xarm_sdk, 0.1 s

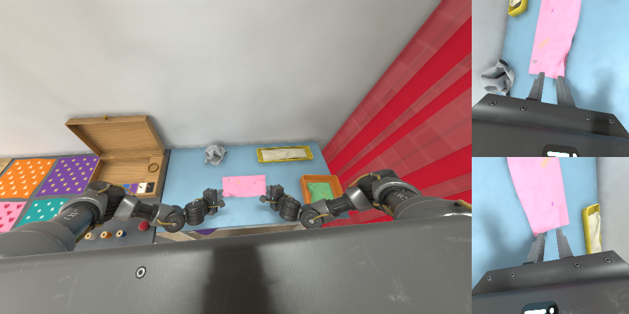R 404 -201 56, 66 15 -74, 75 -4 66, 24. L 407 47 52, 58 -46 -67, -75 3 -67, 24. Base. Head -5 57. Camera 120 -6 839, 54 -5 -84, -9 -100 0
right.set_servo_cartesian([403.8, -200.7, 55.9, 137.9, -7.8, 94.0])
right.set_gripper_position(185)
left.set_servo_cartesian([407.0, 47.1, 52.2, -135.2, -19.1, -110.5])
left.set_gripper_position(187)
base.move(0.0, 0.0, 0.0)
head.move(-4.9, 57.0)

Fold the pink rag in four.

right.set_servo_cartesian([399.7, -202.8, 64.8, 139.8, -9.5, 91.1])
left.set_servo_cartesian([403.0, 58.8, 62.0, -136.4, -20.1, -110.3])
head.move(-4.8, 57.0)
